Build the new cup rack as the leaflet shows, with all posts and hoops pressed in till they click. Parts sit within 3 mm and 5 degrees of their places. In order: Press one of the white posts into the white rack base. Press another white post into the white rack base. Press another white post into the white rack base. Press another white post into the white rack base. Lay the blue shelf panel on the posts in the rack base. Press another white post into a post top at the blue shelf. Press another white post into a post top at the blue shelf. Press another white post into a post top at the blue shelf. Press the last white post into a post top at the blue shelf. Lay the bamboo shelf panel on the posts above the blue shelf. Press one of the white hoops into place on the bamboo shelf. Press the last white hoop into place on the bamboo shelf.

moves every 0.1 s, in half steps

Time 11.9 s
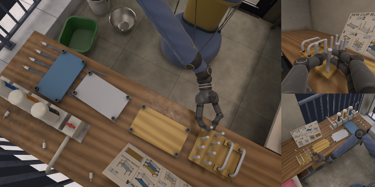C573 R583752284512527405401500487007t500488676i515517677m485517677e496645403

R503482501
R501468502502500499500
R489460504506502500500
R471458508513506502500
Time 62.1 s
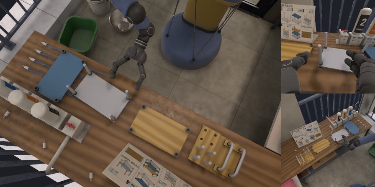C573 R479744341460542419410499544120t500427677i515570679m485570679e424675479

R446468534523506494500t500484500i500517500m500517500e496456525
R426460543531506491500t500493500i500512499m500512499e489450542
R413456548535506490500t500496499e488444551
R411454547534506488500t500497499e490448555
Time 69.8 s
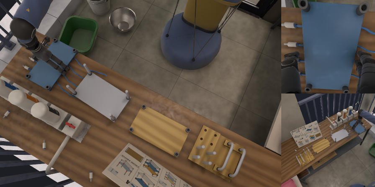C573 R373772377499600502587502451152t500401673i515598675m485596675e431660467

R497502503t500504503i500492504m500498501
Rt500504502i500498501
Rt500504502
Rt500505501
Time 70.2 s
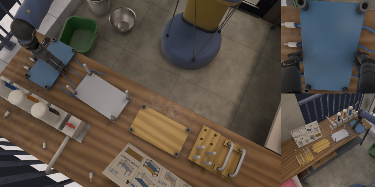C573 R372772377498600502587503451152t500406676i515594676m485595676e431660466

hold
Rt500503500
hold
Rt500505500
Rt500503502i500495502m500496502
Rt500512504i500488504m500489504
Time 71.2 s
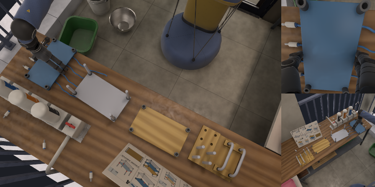C573 R372772377498600502587503451152t500413677i515592677m485592677e431660467

Rt500526505
Ri500479507m500479507
R503496503
R503484503
R503466503500498500500
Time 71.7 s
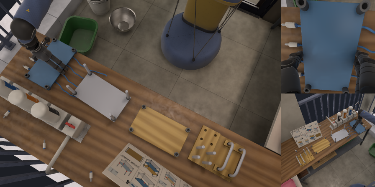C573 R372772378498600502587503451152t500413677i515592677m485592678e431660467

R507442502498490501500
R511424507500482500500
R518412515500472500500m500481506e504450511
R526404518500466500500
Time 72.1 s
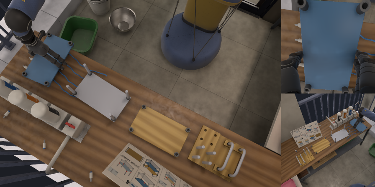C573 R374758379498600501593503463152t500413677i515592677m485592678e430650472

R535400520500464500500
R541404515502464499500e512432517
R556416497502464499500e521432499
R570428475502464499500e524450483
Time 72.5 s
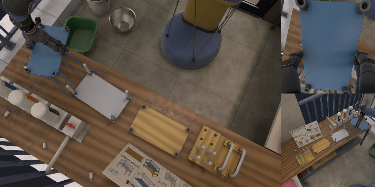C573 R383739380497600501599503490152t500413677i515592677m485592678e432635478

R579448459502464499500e523472469
R582462450502464499500e526478459
R582474443502464499500e529482451
R580476439499464498500e530486447
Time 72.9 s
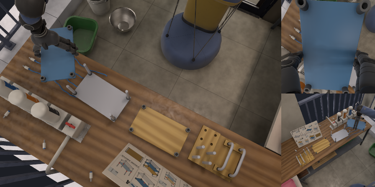C573 R399731370497600501598503517152t500413677i515592677m485592678e437628472

R580482438499464498500e529492445
R582486437500464500500e532494442
R582488437500464500500e535494439
R578490438500464500500e538496440
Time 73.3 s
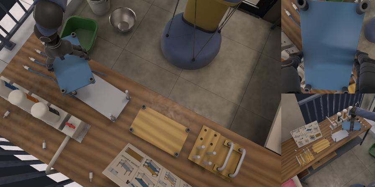C573 R416728356497600500590502544152t500413677i515592677m485592678e444624461

R577490436499464498500e540496439
R581490435499462498500
R577492436500464500500
R578496438500464500500
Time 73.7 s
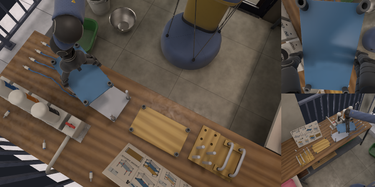C573 R432728341498600500574501567152t500413677i515592677m485592678e453622449

R575504441500466500500
R566510447498470501500
R547518464498478501500
R524520483500486500500t500527505i500481506m500482505
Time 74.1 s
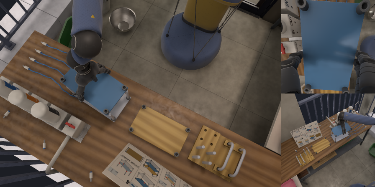C573 R445731330498600500557501582152t500413677i515591678m485592678e460623439

R509510497
R504500501
R503494501497500499500
hold
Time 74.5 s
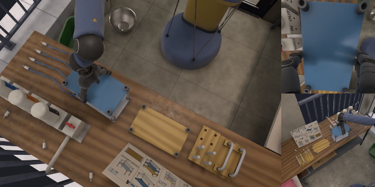C573 R446733329499600499555501584152t500413677i515592677m485592677e460625438

hold
R502504499501500502500
R501512497501500504500
R502518499501500504500
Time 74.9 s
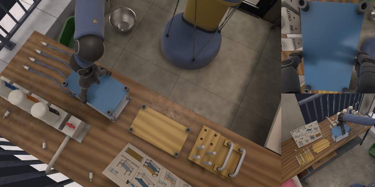C573 R446734328498600500555502584152t500413677i515592677m485592677e461625437

R503522501e502516489
R501518504e501514491
R503508501
R503504501
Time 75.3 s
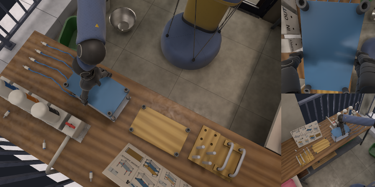C573 R446739328497600500555502584152t500413677i515592677m485592677e461627436

R503502501
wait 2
Rt500520505i500485505m500486505
R503496501t500507502i500495502m500495502
R503494501t500499500i500501500m500501500
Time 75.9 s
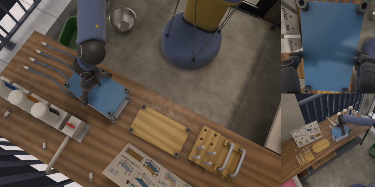C573 R446740328497600500555502584152t500413677i515592677m485592677e460627436

Rt500498500i500502499m500502499
Rt500497500i500503498m500503498
R503492501t500497500i500504497m500504498
R503482501499498503500t500487494i500511493m500510494
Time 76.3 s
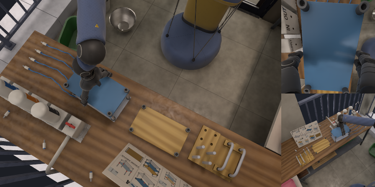C573 R446739328497600500555502584152t500409676i515596675m485596675e460627436

R504468501498496505500t500484491i500513491m500511493
R510450499496494506500t500488492i500507495m500507495
R518440496496490508500
R533442490496490508500
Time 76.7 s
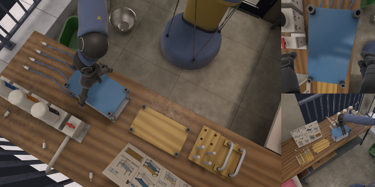C573 R447730328493600497550506586152t500394668i515606668m485605669e462621439

R543454485496490508500
R540470486498492505500
R530482489499494504500
R515490495
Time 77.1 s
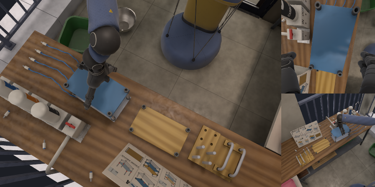C573 R455723324489599495545510589152t500393667i515606668m485605669e465616438

R506494500
hold
hold
R510490509496494501500t500503502i500496503m500495503
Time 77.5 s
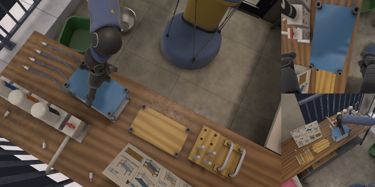C573 R455723324488599495545510589152t500393667i515606668m485605669e466616438

R520482520491488503500t500510507i500488508m500487508e479482535
R536474530487482507500t500510507i500488508
R553474530484476508500t500510507i500488507m500489506
R569480520482470509500t500510504i500487503m500489503
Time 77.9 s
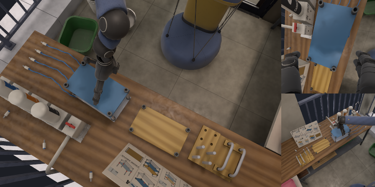C573 R462719329485598484532520593152t500404674i515594676m485593676e460610449

R574488510483470510500t500510503i500488502m500490502
R578494500481470511500t500508501i500488501m500487501
R580502493481470511500t500505500i500488500m500488500
R577504490481470513500t500507500i500489500m500489500e498498505
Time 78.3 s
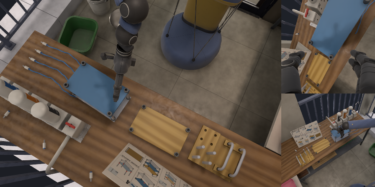C573 R478718328482593467508535593139t500415677i515577679m485577679e457608455

R578504487481470513500t500509499i500490499m500490499e504496499
R575506484481470513500t500509500i500489500m500489500e504500494
R574510482482470515500t500509500i500489500m500489500
R574512482482470515500t500509500i500488500m500488500
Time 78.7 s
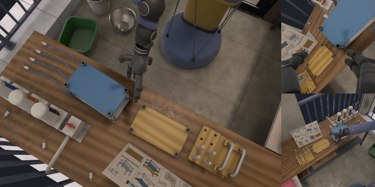C573 R494720324481585451483546587115t500426677i515563678m485563678e460606454

R575512479483472517500t500509500i500488500m500488500
R575510479481472517500t500509500i500488500m500488500
R575510479481472517500t500509500i500488500m500488500e517508471
R575512479481474519500t500510500i500488500m500488500
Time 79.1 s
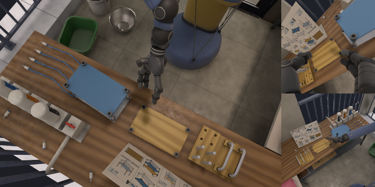C573 R510722319482575436459553574089t500437677i515549678m485549678e463607448

R577512479481474519500t500510500i500488500m500488500
R577514479481474519500t500510500i500488500m500488500
R577512477484474521500t500510500i500495500m500495500e530512460
R586512474493472522500t500511500i500495500m500495500e546504452
